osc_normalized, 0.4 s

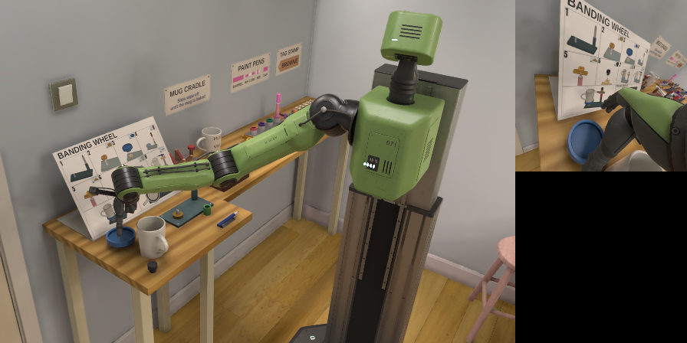R 416 -636 85, 6 -12 -99, -77 -64 3, 96, tips 15 -13 123, 23 105 124, 6 106 126, -10 41 66. Base. Camera 1210 293 892, -76 -45 -47, -54 84 5

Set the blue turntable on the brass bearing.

[0.018, -0.025, -0.237, 0.011, -0.035, 0.027, -1.00, 0.000, 0.000, 0.000, 0.000, 0.000, 0.000, 0.000, 0.000, 0.000, 0.000, 0.000, 0.000, 0.000, 0.000, 0.000]
